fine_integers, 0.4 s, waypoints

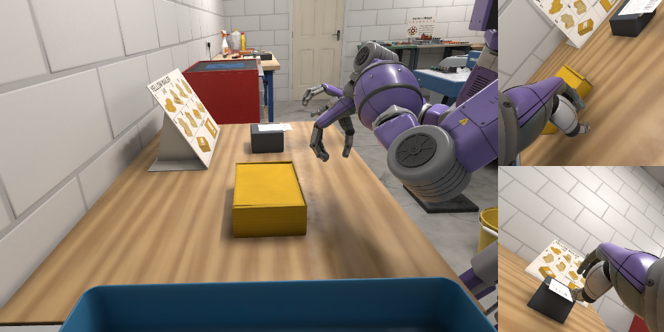R 537 -386 937, 77 26 -59, 55 19 81, 32, tips 15 23 125, 21 70 125, 4 70 125, -13 70 121. L 427 -20 916, -17 6 -98, -98 -3 17, 30, tips 15 -24 124, 21 -70 126, 4 -70 125, -13 -70 121. Base. Camera 395 747 1210, 29 -87 -39, -95 -30 -4
53662,-38552,93716,13992,19563,9991,3208,1497,2295,12462,2128,7000,12499,412,7006,12537,-1253,7032,12128,42667,-2009,91635,21865,-21315,-2564,3030,1461,-2433,12423,2097,-6967,12552,382,-6958,12490,-1275,-7024,12150,0,0,0

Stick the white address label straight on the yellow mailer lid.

55485,-37822,90076,13999,19568,9985,3245,1509,2270,12448,2129,7002,12497,402,6990,12511,-1252,7044,12132,42718,-2026,91603,21861,-21312,-2569,3018,1456,-2405,12427,2082,-6919,12479,384,-6992,12505,-1278,-7042,12155,-21,5,-1
